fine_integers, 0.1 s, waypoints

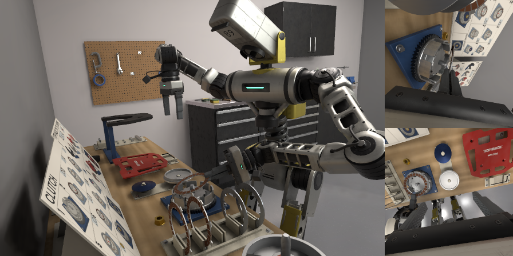R 342 -200 274, 0 0 -100, -25 -97 -1, 110. L 366 -4 90, 76 -57 -31, 25 -18 95, 2. Base. Camera 881 531 416, -64 -74 -22, -75 66 -7
34221,-19999,27423,-31112,3996,-38,11000,36615,-372,8972,17302,8631,6266,204,0,0,0

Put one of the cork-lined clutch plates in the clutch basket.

34234,-19911,27525,-31111,3997,-39,11000,36568,-339,7941,17306,8635,6268,35,21,11,3
